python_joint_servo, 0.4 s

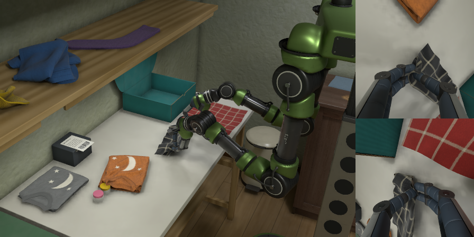R joints -9 -1 112 19 -49 154, 587 -111 55, 41 11 -91, -80 -44 -41, 0, tips 0 -5 142, 12 8 145, -12 8 145. L joints -12 -6 118 16 -52 154, 546 99 55, 38 -7 -92, 78 -52 36, 0, tips 0 4 141, 12 -7 145, -12 -6 144. Torso joints 557. Base. Camera -133 1438 1040, 39 -78 -49, -89 -46 3
right.servo_j([-0.149, -0.025, 1.957, 0.330, -0.847, 2.695])
right.gripper.move(0.000)
right.move_thumb(0.000, -0.005, 0.142)
right.move_index(0.012, 0.008, 0.145)
right.move_middle(-0.012, 0.008, 0.145)
left.servo_j([-0.209, -0.101, 2.057, 0.274, -0.910, 2.690])
left.gripper.move(0.000)
left.move_thumb(0.000, 0.004, 0.141)
left.move_index(0.012, -0.007, 0.145)
left.move_middle(-0.012, -0.006, 0.144)
torso.move(0.557)
base.move(0.000, 0.000, 0.000)

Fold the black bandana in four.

right.servo_j([-0.138, -0.183, 2.012, 0.411, -0.690, 2.593])
right.move_thumb(0.000, 0.009, 0.135)
right.move_index(0.012, -0.006, 0.139)
right.move_middle(-0.012, -0.006, 0.139)
left.servo_j([-0.238, -0.257, 2.096, 0.335, -0.726, 2.624])
left.move_thumb(0.000, -0.008, 0.134)
left.move_index(0.012, 0.005, 0.139)
left.move_middle(-0.012, 0.006, 0.138)
